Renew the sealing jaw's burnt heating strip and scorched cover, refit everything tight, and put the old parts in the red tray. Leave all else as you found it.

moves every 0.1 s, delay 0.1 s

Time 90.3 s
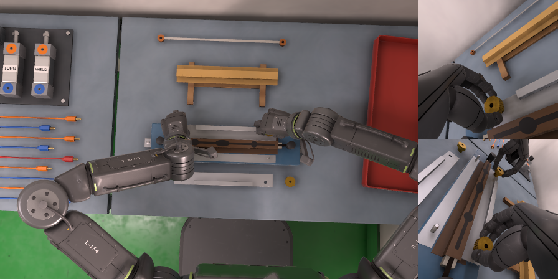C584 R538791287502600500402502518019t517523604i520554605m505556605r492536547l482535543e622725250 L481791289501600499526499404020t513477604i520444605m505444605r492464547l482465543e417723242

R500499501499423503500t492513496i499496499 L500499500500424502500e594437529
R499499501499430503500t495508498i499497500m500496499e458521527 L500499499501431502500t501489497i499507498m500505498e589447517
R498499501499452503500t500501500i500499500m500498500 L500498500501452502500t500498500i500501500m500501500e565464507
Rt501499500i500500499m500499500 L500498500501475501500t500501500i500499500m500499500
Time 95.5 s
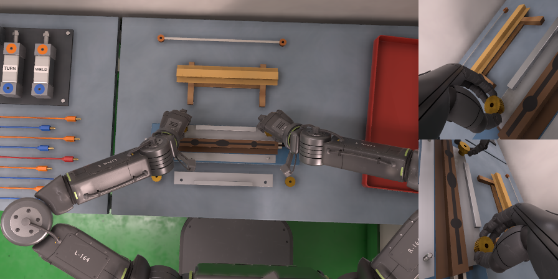C584 R538791287502600499422502563020t513523604i520554605m505557605r492535547l482535543e617712248 L480791289500600499475499403021t511478604i521444606m505444605r491465548l482465543e409726233

R501499501500453502500m500490496r500501500 L501499500501452500500t503487497m500506498r500499499
R501499501499446501500i498489497m500491497 L502500500500446500500t503488497i498508497m500505498e547471537
R501499501499436501500t499519494m500492497 L501500500500437500500t504489497e569450538
R500499501499427502500t498518494 L501499499500428501500t504488497e589435534
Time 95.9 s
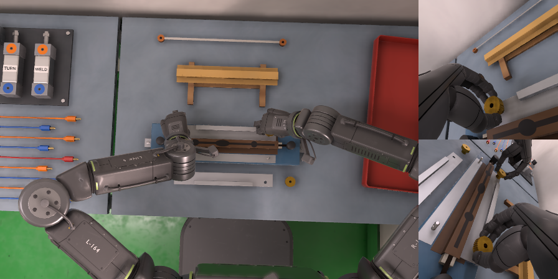C584 R538791288503600501401503512021t515522604i520555605m505556605r492536547l482535543e622725250 L481791289501600499531499405021t511478604i521445605m505444605r491464547l482465543e418722243

R500499500498422503500t497517495i499490497m500493498e461533530 L500499499500423502500t505485496i498509498m500507498e600436525
R500499500498436503500t498508498i499495499m500497499 L500498500500435502500t502493498i499505499m500503499e587451513
R499499500498460502500t500499500i500499500m500499500 L500498500501459501500t499500500i500501500m500500501e559469504
R499499500499481501500i499500500m500500499 L500498500501480501500t499501500i500499500m500499500
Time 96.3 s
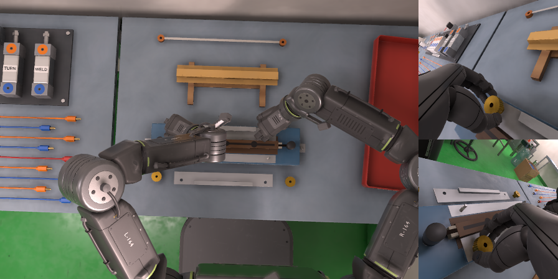C584 R538791288500600501421501439022t515522604i520556606m506557605r492536547l482535543e613736258 L481791289500600499589499453021t511478604i521444605m505444605r491464547l482465543e445702252

Rt500498500i500501499m500501499 Lt500502500i500498500m500498500
Rt499498500i500501500m500502500 L500499499500498500500t501502500i500498500m500498500
Rt499497500i500503500m500503500 Lt501503500i500497500m500496500
Rt498495500i500507500m500505500r500500502l500498502 Lt501505500i499495500m500495500r500502502l500500502
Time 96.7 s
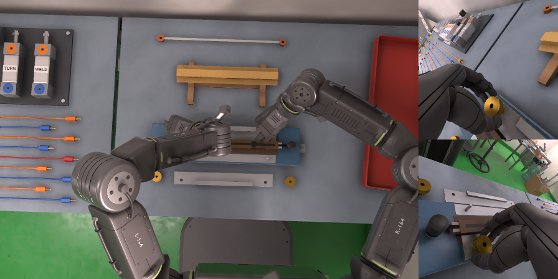C584 R538791288500600500428500431026t516520604i520558606m506559605r492536547l482535543e609738260 L481791290500600500593500463026t510480604i521442606m505441605r491464547l482465543e453698252

Rt498496500i500505499r500500503l500499504 Lt501504500r500502505l500502504
Rr500499503 Lt502502500r500502505l500501503
Rr500498505l500500502 Lr500500503l501501504
Rt499500500l500500501 Lr500500502l501501503
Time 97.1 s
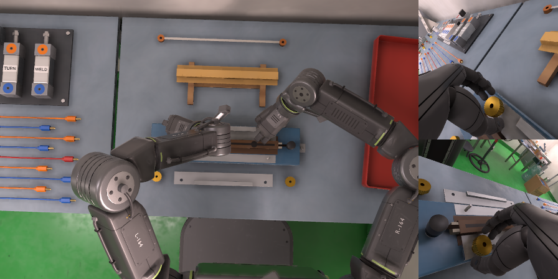C584 R538791288500600500428500431035t514515604i520564605m506563605r492535550l482534546e609738260 L481791290500600500593500463035t512484604i520437606m505437605r492467552l482466547e453698252

Ri500499500r500499504l500500501 Lr500500502
Rr500500502
Rl501500501 Lr500500502l500500501
Rr500500501l501500501
Rl500500501
R500499498500506500500l500500501e503495498 L500499499500506500500
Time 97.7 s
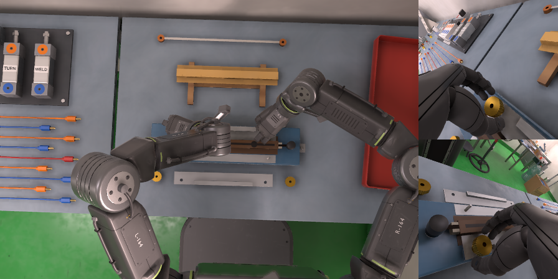C584 R538791288500600500427500431035t513515604i520563605m506563605r492534555l482533548e609738260 L481791290500600500593500463035t513484604i520437606m505437605r492467555l482467550e453698252

R500499499500528500500l500500501 L499499500500527500500
R500499499500551500500 L499500499500551500500
R500499498500568500500l500500501e538475473 L500500498500568500500e435517481
R500498498501573501500 L502499497500574500500e413541477
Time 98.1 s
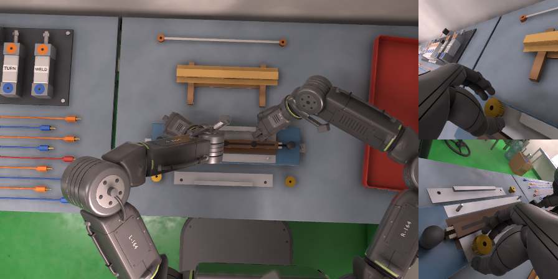C584 R538791288501600500409501459035t513515604i520563605m506563605r492534556l482533549e614735257 L480791290500600500575500434035t513484604i520437606m505437605r492467555l482467550e449697250

R499498498500565502500 L501499498501566500500e412554475
R498498498500555502500 L498499499502555499500e427556473
R499498498500546502500 L498499500502546499500e443551473
R500499498500543501500e476449492 L499499500501543500500e453548473
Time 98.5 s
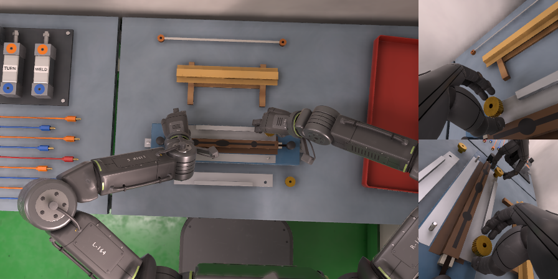C584 R538791288501600500405501530035t513515604i520563605m506563605r492534556l482533550e621721250 L481791289500600499513499401035t513484604i520437606m505437605r492467555l482467550e423711242

R501499497499543501500e488478497 L499499499501543500500e462545474
R500499497500544501500e502510504 L499499499501544500500e470538475
R500498500501546501500 L499500500500545499500
R500498502502551501500 L500500500500550499500
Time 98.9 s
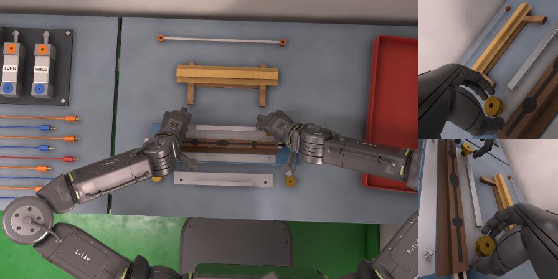C584 R538792287501600498429502571035t513515604i520563605m506563605r492534556l482533550e616711248 L481791289499600499465499407035t513484604i520437606m505437605r492467555l482467550e409725234

R500497502502556501500 L500499500500555499500e492514492
R499498501501561501500e463498520 L500498500501561499500
R499499500501566500500e444484519 L500498501501565498500e503519514
R499499499500570500500e424466513 L500498501501570498500
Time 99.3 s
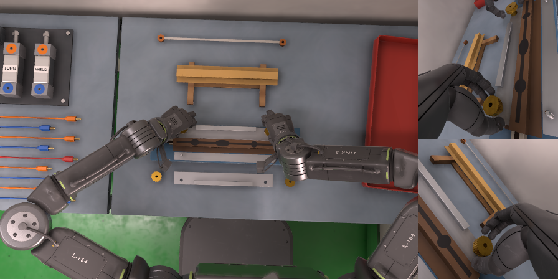C584 R538791288500600499485501599035t513515604i520563605m506563605r492534556l482533550e611715253 L480791289498600499417498445035t513484604i520437606m505437605r492467555l482467550e406730230

R500499499501574499500e413462506 L501499500501574498500
R501499499501575498500t500503500i500498500m500497500e409464497 L502498498500576497500t500497500i500504500m500503500
R501499499501571498500t500505500i500496500m500496500e421477494 L503498498500571497500t500495500i500506500m500505500
R501498499501565499500m500496500 L504498498500565498500i500506500m500505500e539495541
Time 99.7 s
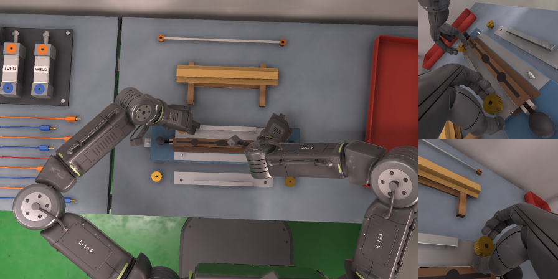C584 R538791288500600499561501579032t513517604i520562605m506562605r492534556l482533550e587704255 L480791290499600500403499523032t513483604i520439606m505438605r492467555l482467550e411735239

R500498498500554500500t500504500i500496500m500496500e459502500 L503498499500554499500t500496500i500501500m500505500e539479534
R500498498500535500500t500504500i500496500m500496500 L502498499500535500500t500496500m501500500
Ri500496500m500498500 Lt500501500i499501500m500501500
Rt501514496i499495499m499494498r500500499 Lt501485496i499510497m500507497r500500499l500500499
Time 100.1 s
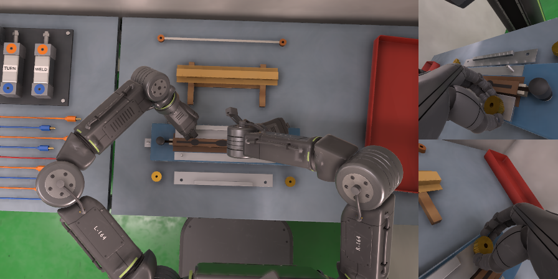C584 R538791288500600500594500534024t512521605i520557605m506558605r492534556l482533550e571702254 L481791290501600500430500571025t513479605i520441606m505442605r492467555l482467550e422731251

R500499499500492500500t504529488i498487496m499487494r500500497l501500498 L500499498500492501500t503470487i498519494m499516493r500500498l500500498e498495497
R501500499500468500500t504532485i497485494m499484493 L501499499500468501500t504466485i498519493m499517493r500500497l501500498
R502499499500445500500t504531486i497483494m499483493e531490495 L501499499500445501500i497519493l501500498
R501499499500430500500t505534483i498482493m500481492r500500498l500500498e551496497 L501498499501429500500t505466483i496520493m500518492r500500498l501499498e460502458
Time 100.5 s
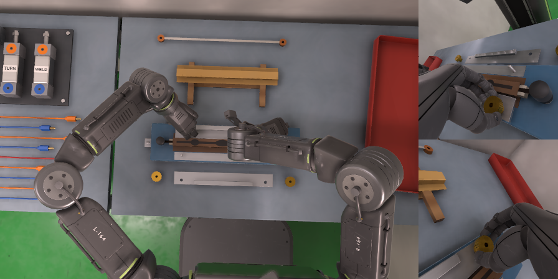C584 R538791288500600500588500548020t513524604i519556605m505557604r492534553l482533548e571701254 L480791290499600500419500559019t512477604i521445605m504444604r492467553l482467548e422729250

R501499499500424500500t505537481i498481493r500500498e565504498 L501498499501424500500i496519493m500517492r500500498
R500499499500425501500t504537481r500500498l500500498 L501499500501425499500t505469485i496518493m500516493r500500498l500500498e468500458
R500499499500427501500t503532485i497485495m498485494r500500498l500501498e576520494 L501499500501428498500t505474490i496515495m500513495r500500498l500500498
R500499499501431500500t502527489i498489496m498488495r500500498e576530493 L501499499501433497500t504480493i497513496m501510496r500500498e484500475
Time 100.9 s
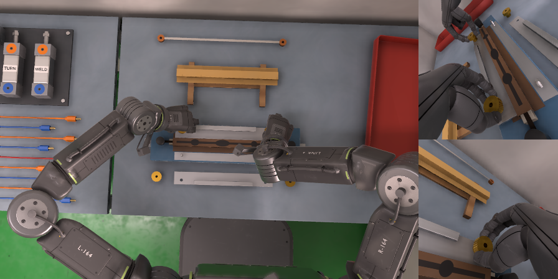C584 R538791288500600499524501597020t513523604i520555605m507556605r492534551l482534546e589701253 L480791289497600500402497480019t512476604i521444605m504444605r492467551l482467546e410728237

R500499499501435500500t501522492i499491497m499490496r500500498l500501498e572536491 L502499499501437498500t502484495i498511497m501508497r500499498l500500498e489509485
R501499500502439501500t500516495i499493498m500493497r500501498e560535489 L501499499501440498500t500488496i499510497m501506498l500499498e493519495
R501499500501443501500t500515496i499494499m500493498l500501498e544526488 L501498500502442499500t500488497i499509498r500499499
R501500499501446501500m500494498r500501499 L500498500502445499500t502486496i498510498m500507498r500499499
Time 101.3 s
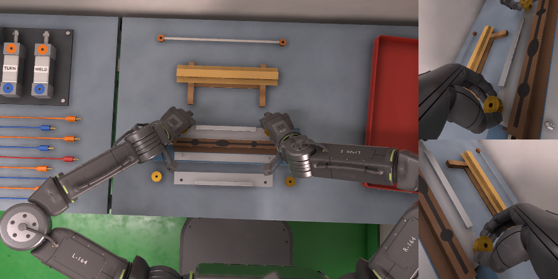C584 R538791288501600499453502588021t513522604i520555605m505556605r492534548l482535544e611710250 L481791289499600498438498421021t512477604i521444605m505443605r492466548l482466543e406730230

R500499500501448501500t500519494i499492498m500492498r500501499e515511495 L500498500502447499500t503478493i497513496m500511496
R500499501501450501500t500521492i498490496m500490496e518530501 L500499500502449500500t503478492r499499499
R499499501501451502500t501523491i498488496m500488495 L501499500501449500500t503479493e529482534
R500499501500448502500t501525491r499501499 L502499500501448500500t502480493m500509497r500499499e540467537
